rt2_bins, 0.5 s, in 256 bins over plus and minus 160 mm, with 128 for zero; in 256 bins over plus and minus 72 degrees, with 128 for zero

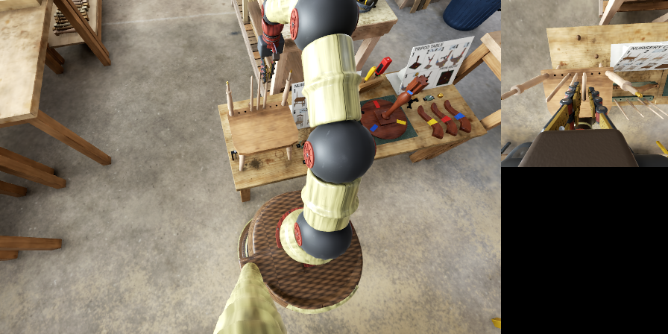R 724 -61 485, 0 1 -100, 0 -100 -1, 16. Base. Camera 35 178 1236, 35 -8 -93, -23 -97 0

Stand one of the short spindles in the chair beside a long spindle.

0 128 128 136 128 128 128 224 128 128 128
